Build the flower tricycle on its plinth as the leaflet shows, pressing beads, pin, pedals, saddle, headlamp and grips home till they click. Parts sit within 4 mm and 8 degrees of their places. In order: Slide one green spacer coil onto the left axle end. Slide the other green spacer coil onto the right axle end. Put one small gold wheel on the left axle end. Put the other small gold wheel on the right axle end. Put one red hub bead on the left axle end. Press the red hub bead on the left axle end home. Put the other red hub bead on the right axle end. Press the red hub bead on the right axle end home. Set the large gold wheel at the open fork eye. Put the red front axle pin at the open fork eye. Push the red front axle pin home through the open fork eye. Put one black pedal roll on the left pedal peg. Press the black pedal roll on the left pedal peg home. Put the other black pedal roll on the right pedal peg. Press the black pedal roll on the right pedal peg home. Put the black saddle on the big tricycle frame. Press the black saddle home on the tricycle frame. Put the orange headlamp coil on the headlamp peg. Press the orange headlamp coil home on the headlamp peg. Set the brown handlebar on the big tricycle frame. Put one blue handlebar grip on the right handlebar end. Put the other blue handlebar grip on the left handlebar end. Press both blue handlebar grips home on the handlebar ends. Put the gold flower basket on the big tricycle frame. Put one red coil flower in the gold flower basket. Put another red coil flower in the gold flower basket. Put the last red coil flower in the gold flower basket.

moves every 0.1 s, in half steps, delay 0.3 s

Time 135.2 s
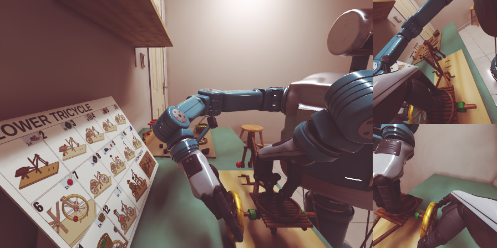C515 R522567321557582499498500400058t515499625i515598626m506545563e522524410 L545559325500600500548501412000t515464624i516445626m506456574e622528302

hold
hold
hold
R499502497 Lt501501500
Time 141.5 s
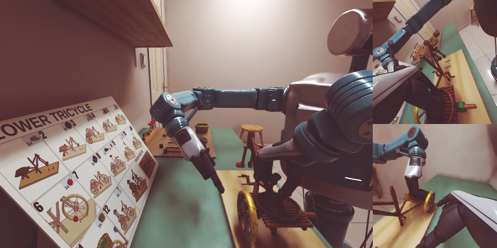C515 R517559347559581500502499400072t516488623i515605624m506543574e518522435 L545559325500600501548501412000t515463624i516444625m506456574e622529302

R491502610500490504500
R491504612500490504500 Lt499500501
R491508612500490504500
R491508610500490504500 Lt499500500
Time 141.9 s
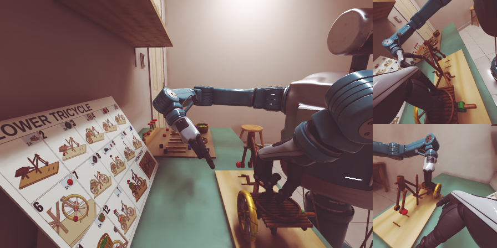C515 R515558371554584504508499400072t516488623i515605624m506543574e521522454 L545559325500600501548501412000t516463624i516444626m506456574e622528303

R491508610500490504500
R493508611500490504500
R493508611500490504500
R491508610501492503500
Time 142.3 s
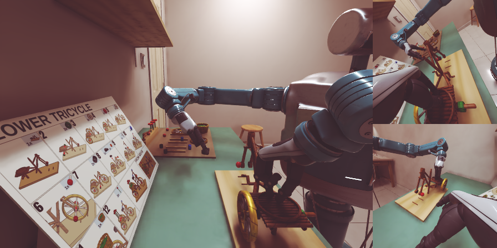C515 R514560398550586507516498401072t516488623i515605624m506543574e529524473 L545559325500600500548500412000t516462625i516443626m506456574e622528303

R491508612501492503500
R491508612500490504500
R491510610502490505500e533510535
R492512609502490505500e528512530
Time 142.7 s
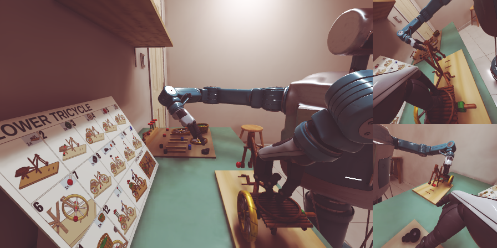C515 R512561418547588509521498402072t516488623i515605624m506543574e535524482 L545559325500600501548501412000t515463624i516444626m506456574e622528303

R491516597500490504500e524508524
R493522578500492504500e519504517
R495526555502494505500
R496524529
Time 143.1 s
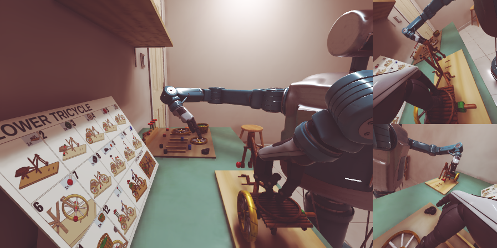C515 R511563442543589512528499404072t516488623i515605624m506543574e542526490 L545559325500600501548501413000t515463624i516444626m506456574e622529302

R499516513
hold
hold
hold
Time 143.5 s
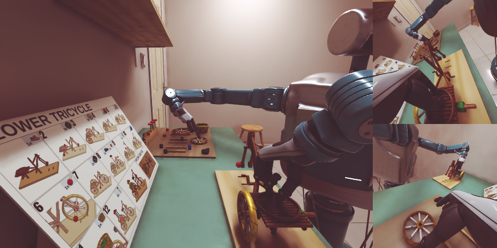C515 R510568455540591513532500405072t516488623i515605624m506543574e546526493 L545559325500600501548501413000t515463624i516444626m506456574e622529302

hold
hold
R504506500
R510512502
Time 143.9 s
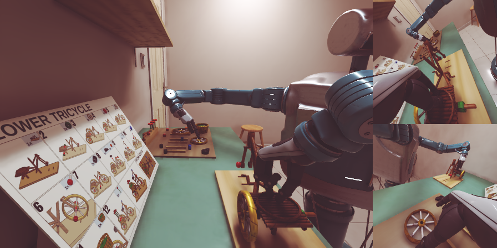C515 R510569455540591514532500405072t516488623i515605624m506543574e546526493 L545559325500600501548501412000t515463624i516444626m506456574e622529302

R519520506
R523528506
R519530506
R512528503
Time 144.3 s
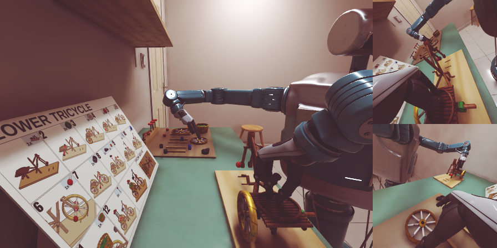C515 R511570456540591514532500405072t516488623i515605624m506543574e547526494 L545559325500600501548501412000t515463624i516444626m506456574e622529302

R505522502
R502514501
hold
Li500498500
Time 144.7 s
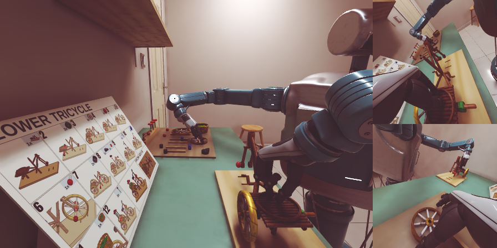C515 R515575457540591514532500405072t516488623i515605624m506543574e550527496 L545559325500600501548501412000t515463624i516444626m506456574e622529302

hold
hold
Lt500500501
Rt499504501i500490501
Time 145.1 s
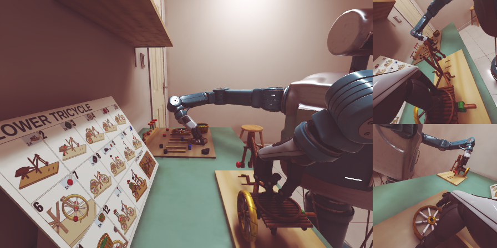C515 R515577457540591514532500405072t516488623i515605624m506543574e550527496 L545559325500600501548501412000t515463624i516444625m506456574e622529302

hold
Rt500505501i500491501
Rt500507500i500493500
Rt500504501i500496501 Li499500501
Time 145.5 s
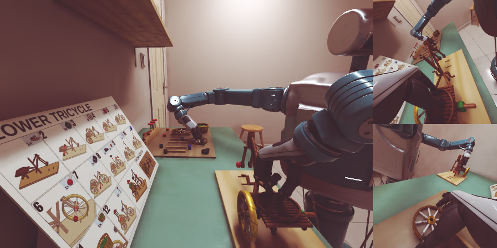C515 R515577457540591514532500405070t515489623i515603624m506543574e550527496 L545559325500600500548500413000t515462625i516443625m506456574e622528302

Rt500505501i500493501m500500499
Rt500510502i500488501m500500497 Lt500502500
Rt500515503i501484501
R498498499i501485501m500500497 Li500499500
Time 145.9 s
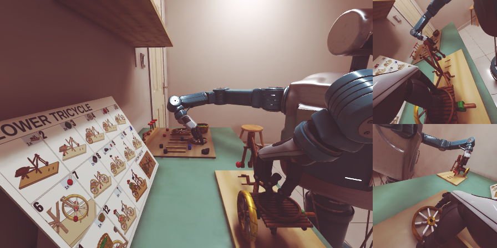C515 R515577457540591514532500405061t515493624i515595625m506543574e550527496 L545559325500600500548500413000t515462625i516443626m506456574e622528302

R498492499t500516502i501485501m500500497
R500480496m500500497
R503468493501498498500m500500497 Lt500501499
R511460481505496498500
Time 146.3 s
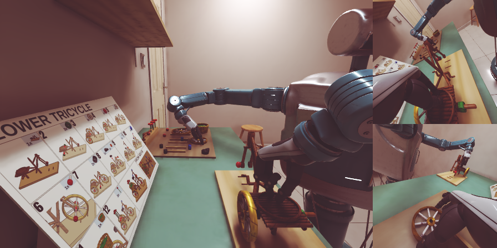C515 R515577457540591514532500405060t515494625i515593625m506543571e550527496 L545559325500600500548500412000t515463625i516444626m506456574e622528303

R519458463512492499500t501514502m500500497
R532462440519486498500 Lt500500501
R542466418524482496500m500500497 Lt500499501i499498500
R549470406526482496500
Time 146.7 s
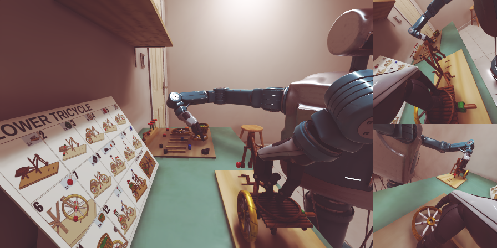C515 R516571455540590515533502406059t515495624i515594625m506544568e550526496 L545559325500600500548501412000t515463624i516444626m506456574e622528302

R554474401527482499500m500501498
R556476400524484505500
R557478399522486510500
R556478400520490514500
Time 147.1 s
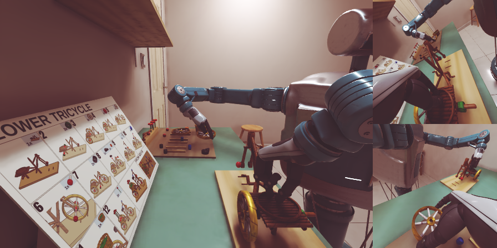C515 R525563440538586535544516412059t515494624i515594625m506544565e544525491 L545559325500600500548500412000t515463625i516443625m506456574e622528302

R558478401518492519500e444480420
R559478404513496524500
R560478407509500528500 Lt500500499
R561482409504502530500
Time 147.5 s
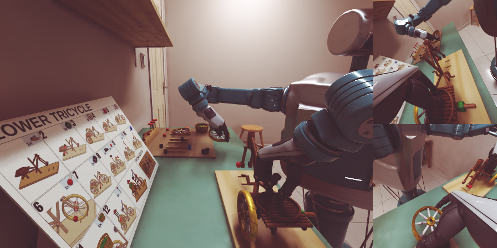C515 R536558420528580553551534421060t515494624i515594625m506545564e532523478 L545559325500600500548500412000t515462625i516443625m506456574e622528303

R560484413501504531500
R557486418499506535500
R553490423497506536500 Li499499500
R547494427494504537500e502450400 Lt500500501
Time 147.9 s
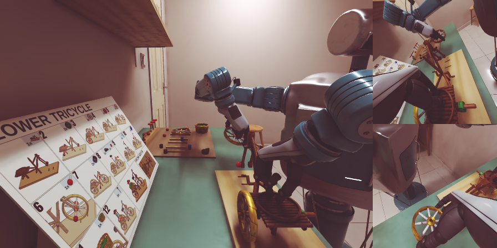C515 R548553401510579560544550426060t515494624i515594625m506545564e522517458 L545559325500600500548500412000t515463624i516443625m506456574e622528303

R542496431491504538500e514444403
R539498434490502537500
R536502435488502536500 Li500500501
R532504435488500536500 Lt500502500
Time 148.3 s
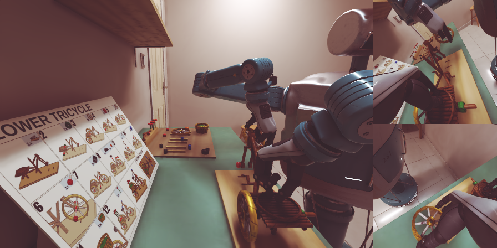C515 R559551384491580559527559424060t515494624i515594625m506545564e520508435 L545560325500600501548501412000t515462624i516444625m506456574e622529302

R529506436486498535500
R526508437484498535500
R525510436482496534500
R523512436481494533500
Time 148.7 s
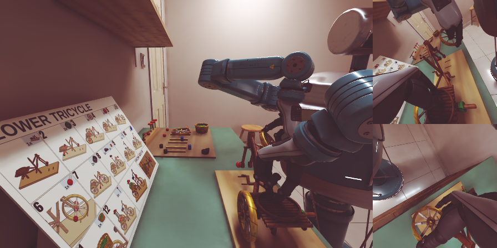C515 R566551370470579553510558419060t515494624i515594625m506545564e526498414 L545559325500600500548500412000t515462624i516444626m506456574e622528303

R520514437479494532500 Li499498500
R517514438479494532500e556482440 Lt500499500
R515516439477494531500e558484445
R513518438475492530500
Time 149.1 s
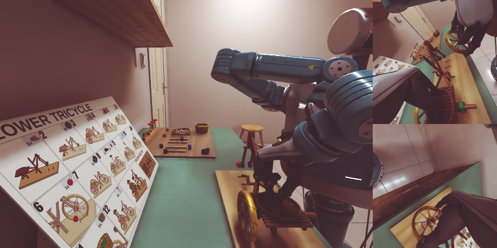C515 R571553356449574543498549413060t515494624i515594625m506545564e536493397 L545559325500600501548501412000t515463624i516444626m506456574e622528303

R509520436474492528500
R507522437476490529500e547518451
R503526440476490529500e531542451
R500528443474490528500e523562455
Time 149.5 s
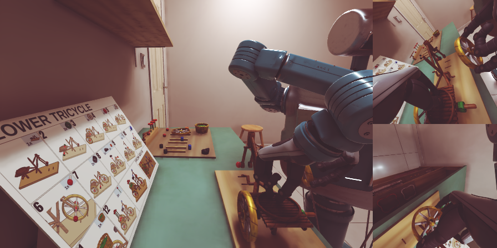C515 R573556343431566529492533406060t515494624i515594625m506545564e548491385 L545559325500600501548501412000t515463624i516444625m506456574e622529302

R495532443475490526500e513568462 Lt501500500
R489530451478490523500e508564473
R480534462485492519500e497560483
R474530475490496513500e490548493
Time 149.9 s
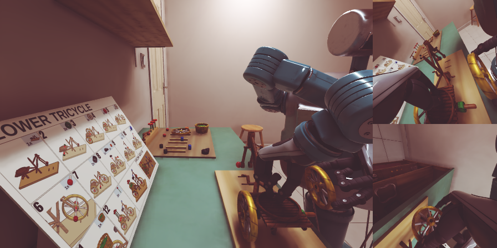C515 R574560329417554513493514401060t515494624i515594625m506545564e556498375 L545559325500600501548501412000t515463624i516444625m506456574e622529302

R477522487493498506500e484532501
R484512497e487518505
R491506500
hold
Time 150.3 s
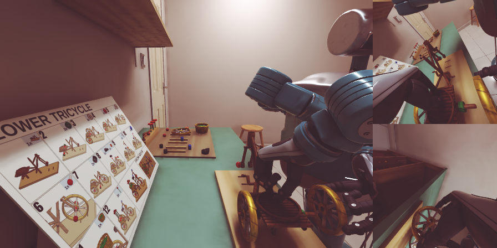C515 R570566320410543503497501400060t515494624i515594625m506545564e556510371 L545559325500600500548501412000t515463624i516444625m506456574e622529302

hold
hold
Li500498501
hold
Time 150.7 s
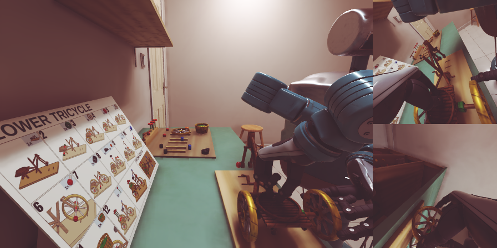C515 R568567320409542502498500400060t515494624i515594625m506545564e554513371 L545559325500600500548501412000t515463624i516444625m506456574e622528302

Lt501500501
Li499498501
hold
Lt500501500
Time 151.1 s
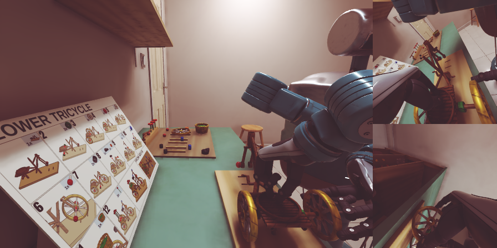C515 R568567320409542502498500400060t515494624i515594625m506545564e554513371 L545559325500600500548501412000t515463624i516444626m506456574e622528302

Li499497500
Re505494498
R501502498e520466496
Re534448493 Lt500501500
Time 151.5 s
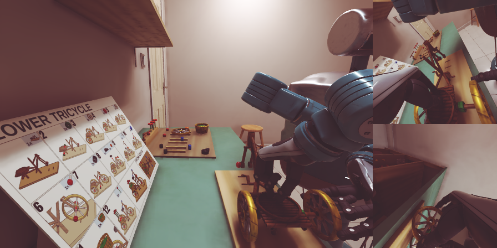C515 R568567320409542502498500400060t515494624i515594625m506545564e554513371 L545559325500600500548501412000t515462625i516444626m506456574e622528302

Re542438495
Re546440497
Re554440498 Le500504500
Re548450500
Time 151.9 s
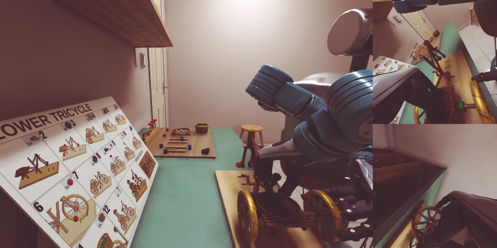C515 R568568320409542502498500400060t515494624i515594625m506545564e560503370 L545559325500600500548500412000t515462624i516444625m506456574e622528302

hold
hold
Lt500502500
R498500499
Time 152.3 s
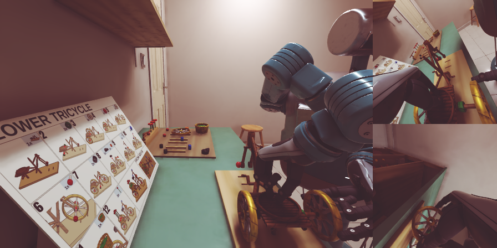C515 R568567320409542502498500400060t515494624i515594625m506545564e569494370 L545559325500600500548500412000t515462624i516443625m506456574e622528303

hold
hold
R498500499
R495500498501498503500e494508499
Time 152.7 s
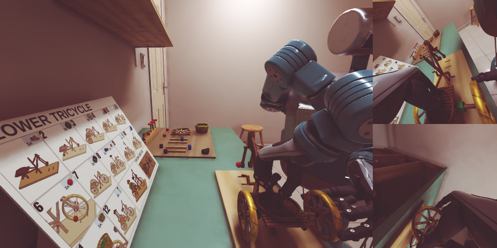C515 R568568320409542502498500400060t515494624i515594625m506545564e569494370 L545559325500600500548501412000t515463624i516444625m506456574e622528303

R493498497e488508501
R493500497e484512501
R490500498e479514502 Lt500500501
R489500499e479514503
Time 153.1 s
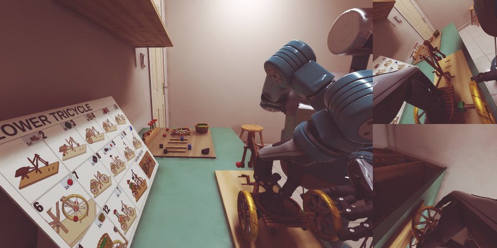C515 R567567320409541502498500400060t515494624i515594625m506545564e567495370 L545559325500600501548501412000t515463624i516444625m506456574e622528303

R491500500e483512503
R494502499t499515502m500501499e486510502
Re493506501
hold
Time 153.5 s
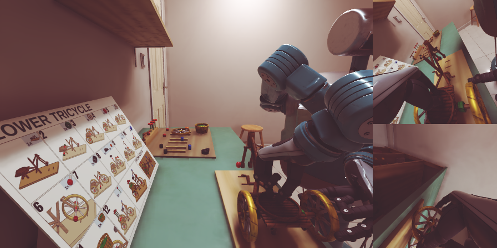C515 R566567319409541502498500400060t515494624i515594625m506545564e564497371 L545559325500600500548500412000t515463625i516443625m506456574e622528302

hold
Lt500502500
hold
hold
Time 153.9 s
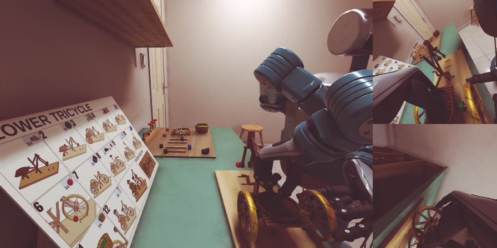C515 R565567319409541502499500400060t515495624i515594625m506545563e562498371 L545559325500600500548500412000t515462625i516443626m506456574e622528302

hold
hold
hold
Li500498501
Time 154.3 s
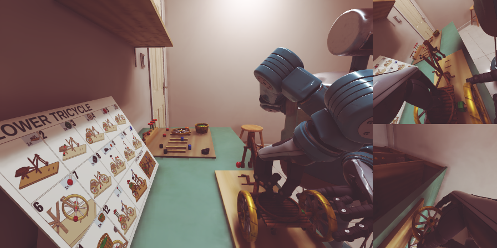C515 R565567319409541502498500400060t514495624i515594625m506546563e562498371 L545559325500600500548500412000t515463624i516443625m506456574e622528303

hold
hold
R496502500t501514502e493506501
R489502499e485510504
